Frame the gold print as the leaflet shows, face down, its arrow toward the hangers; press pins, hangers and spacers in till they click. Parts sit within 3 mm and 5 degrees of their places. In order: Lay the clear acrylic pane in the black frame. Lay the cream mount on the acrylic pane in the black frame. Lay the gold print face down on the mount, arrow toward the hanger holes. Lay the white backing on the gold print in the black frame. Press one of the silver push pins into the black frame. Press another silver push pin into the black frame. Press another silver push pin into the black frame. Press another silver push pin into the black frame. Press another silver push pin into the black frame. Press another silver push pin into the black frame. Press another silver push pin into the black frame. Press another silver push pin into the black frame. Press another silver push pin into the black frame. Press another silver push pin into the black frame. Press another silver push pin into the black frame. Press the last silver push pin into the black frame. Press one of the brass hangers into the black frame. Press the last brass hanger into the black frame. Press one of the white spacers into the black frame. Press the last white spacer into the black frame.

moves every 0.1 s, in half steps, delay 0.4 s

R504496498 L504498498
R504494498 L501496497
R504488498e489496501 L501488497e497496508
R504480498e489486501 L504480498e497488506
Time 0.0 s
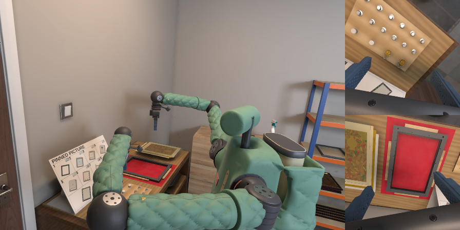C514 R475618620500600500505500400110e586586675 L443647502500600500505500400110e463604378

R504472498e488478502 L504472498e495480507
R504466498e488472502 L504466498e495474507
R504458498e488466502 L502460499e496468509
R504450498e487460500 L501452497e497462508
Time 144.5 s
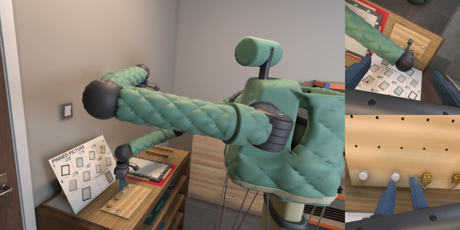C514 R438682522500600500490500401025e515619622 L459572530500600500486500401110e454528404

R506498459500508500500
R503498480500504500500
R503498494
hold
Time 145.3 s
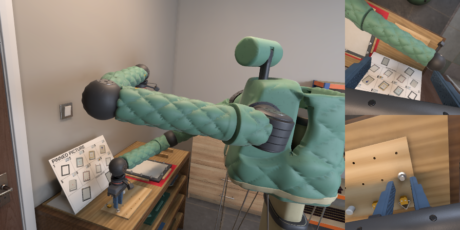C514 R440683490500600500466500406028e506628598 L459572529500600500486500401110e454528405

hold
R501498502
R502498504
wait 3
R502504499
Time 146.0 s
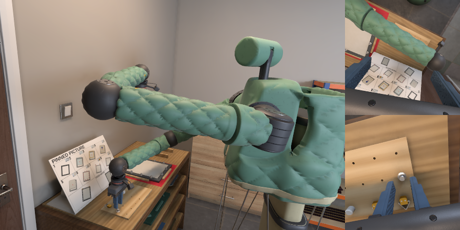C514 R440683490500600500467500406028e506628598 L459573529500600500486500401110e454528404

R504512498
R504522498
R502526499
R502522499
R502516499498502501472
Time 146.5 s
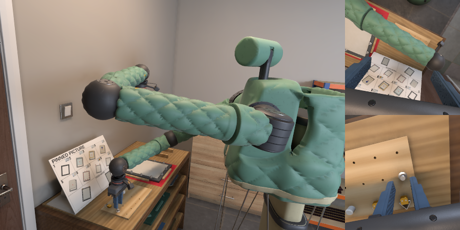C514 R440684490500600500467500406028e506628598 L459573529500600500486500401110e454528405

hold
hold
hold
R502498499
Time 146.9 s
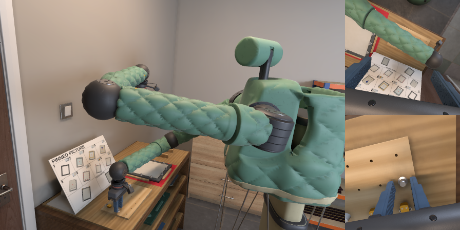C514 R441690490500600500467500406028e507630597 L459573529500600500486500401110e454528405

hold
R502496499
R502482499
R502466504
R502450517e489476513
R501442536
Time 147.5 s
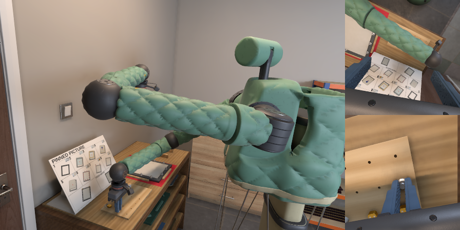C514 R441691490500600499466499406010e508631597 L459573529500600500486500401110e454528405

R497458576
R496486610
R494496627e538476582
R494498632502500499500e540472581
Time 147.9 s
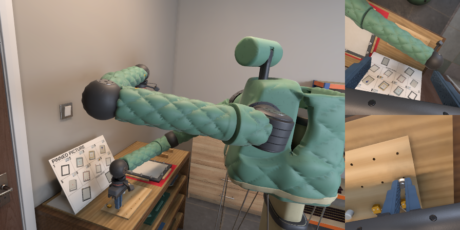C514 R441685491500600500466499406010e507629599 L459573529500600500486500401110e454528405

R496496626e542474573
R493496630e546472571
R493496630e546472566
R495498624e545474560
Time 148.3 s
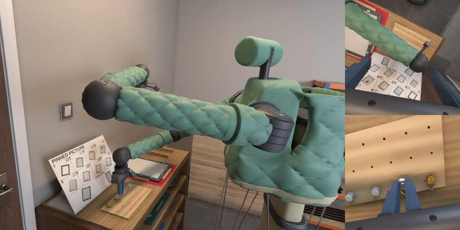C514 R439679513500600499466499406010e514623616 L459573529500600500486500401110e454528404

R494498627e544474554
R494496627e542472550
R494496627e539472545
R492498624e535476538
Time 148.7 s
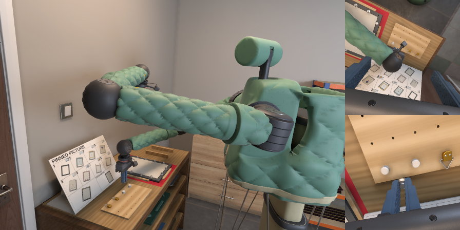C514 R437679542500600500466500406010e525616633 L459573530500600500486500401110e454528404

R488498625e530476532
R480498614
R467498601
R456502584
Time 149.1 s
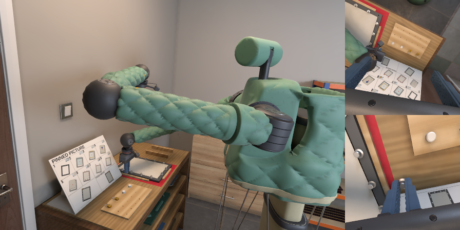C514 R435679571500600500466500406010e536609647 L459573530500600500486500401110e454528404

R448504570
R446504562
R460502545
R477500525
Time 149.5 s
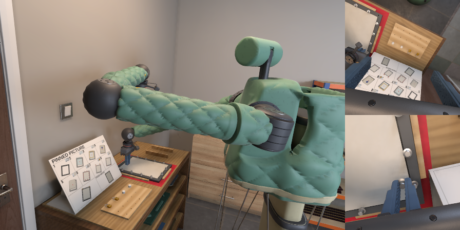C514 R430680597500600500466500406010e542604653 L459572530500600500486500401110e454528404

R490498512
R499496503
hold
hold
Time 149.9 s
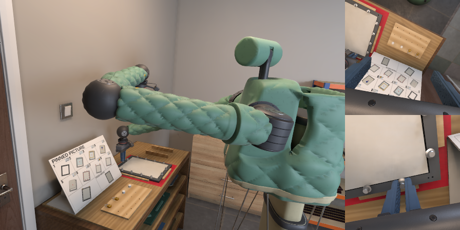C514 R419682611501600500466500406010e538604651 L459573530500600500486500401110e454528404

hold
hold
hold
hold
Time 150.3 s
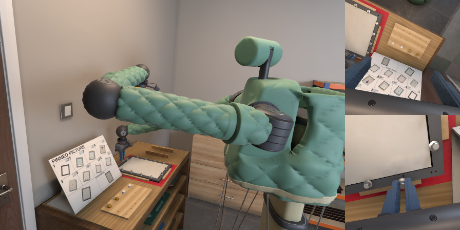C514 R418682613500600500466500406010e537604651 L459572530500600500486500401110e454528404

R501494497
hold
hold
R503496496
hold
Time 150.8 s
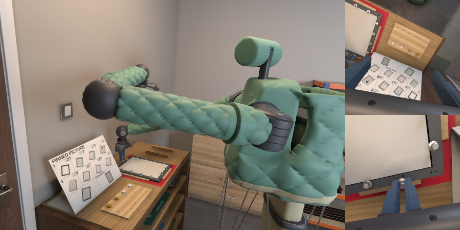C514 R417682613500600500466500406010e537604650 L459573530500600500486500401110e454528404

R504502498
R504512498
R503520496e483510484
R503522496
R501522497
R504524498
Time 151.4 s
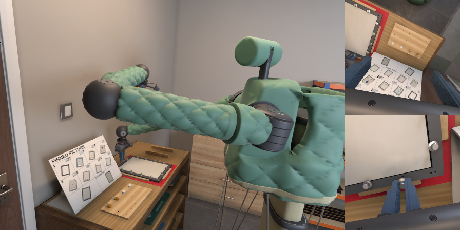C514 R418683613500600500466500406010e537604650 L459573530500600500486500401110e454528404

R505522497
R507524496
R507524496
R507520496499498498500
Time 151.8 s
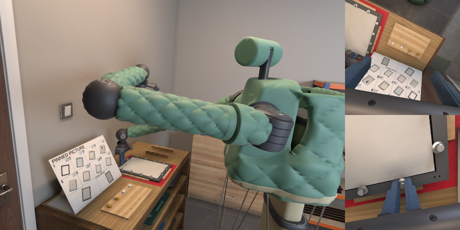C514 R418688612500600500466500406010e537605649 L459573530500600500486500401110e454528404

hold
hold
hold
R505506497
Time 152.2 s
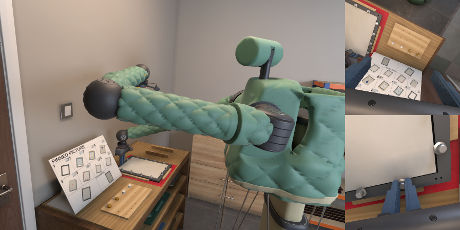C514 R418689612499600500466500406010e537606649 L459572529500600500486500401110e454528404

R504496498501500497515
R504494498
R503494496500500500500
R503494496
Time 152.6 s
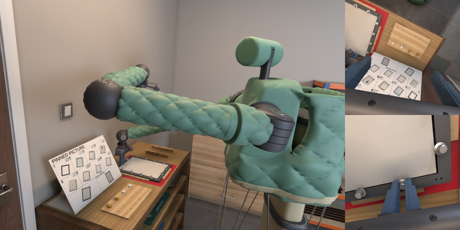C514 R418690612499600500466500406010e537607649 L459573529500600500486500401110e454529404

R503490496
R501480497
R502466495
R514450484
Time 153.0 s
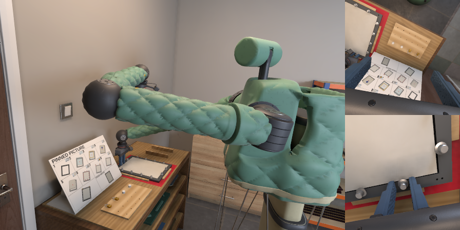C514 R418690613500600500466500406025e537607649 L459573530500600500486500401110e454528404

R531444468
R551462442e509494509
R566486414e511504503
R561496396
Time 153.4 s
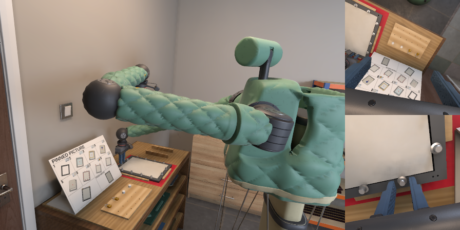C514 R418685612500600500466500406025e537605650 L459572529500600500486500401110e454528404

R546500379499500498504
R524504373
R509506369e445536445
R502506368500500500500e439534439
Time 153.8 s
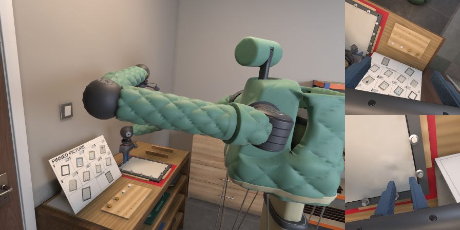C514 R430678597500600500466500406025e542603654 L459572530500600500486500401110e454528404

R502506368500500500504e439534435
R504506372
R502504368
R503504368
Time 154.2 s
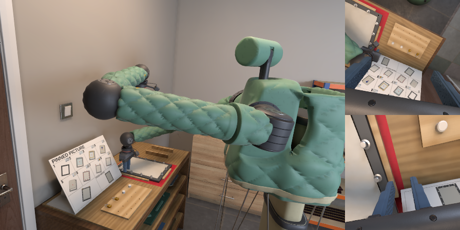C514 R434680569500600500466500406029e536609647 L459573529500600500486500401110e454528404

R504504372500500500504e443530417
R503504384e448524421
R500504396e455522426
R502502429
